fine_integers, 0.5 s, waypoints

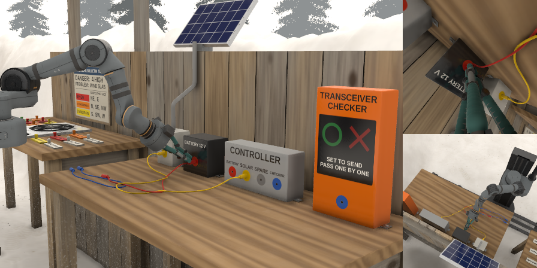R 694 -208 66, 80 -6 -60, -59 4 -80, 2. Base. Camera -398 -1595 452, 63 76 -16, 77 -64 0
69382,-20761,6554,-16126,17321,-8799,189,0,0,0

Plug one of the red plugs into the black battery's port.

68329,-20532,7301,-16199,17292,-8656,2210,-8,-7,-7
